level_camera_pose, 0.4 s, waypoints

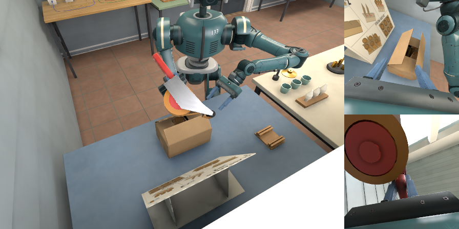R -8 431 562, 2 -81 -58, 82 -32 47, 22. L 188 657 667, -65 64 -42, -56 -2 83, 75. Base. Camera 891, -2 74 67, 100 2 0
R498608390502419442582468547022 L547664417435564458444498583075 B500500500

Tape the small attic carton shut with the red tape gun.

R472614386477429433584451522000 L528672414426556464456500590075
